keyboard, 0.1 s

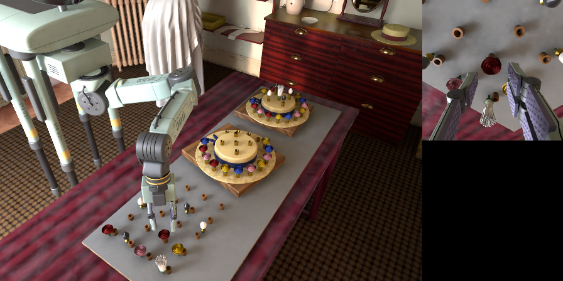R -126 732 539, 2 99 -17, 99 0 12, 39. Base. Camera 1639, 1 63 78, 100 -1 0

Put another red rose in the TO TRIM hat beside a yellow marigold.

> f1
